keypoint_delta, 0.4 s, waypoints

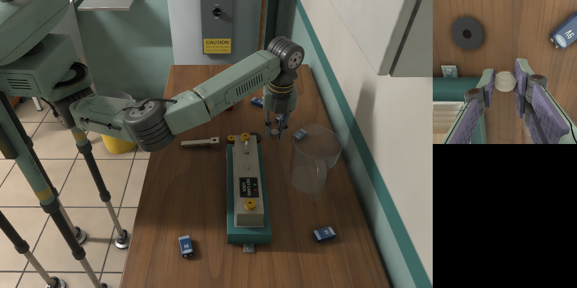R 160 633 732, 0 100 0, 100 0 -2, 23. Base. Camera 702, -1 68 73, 100 2 0

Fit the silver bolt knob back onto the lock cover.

R448406405511500500489501500
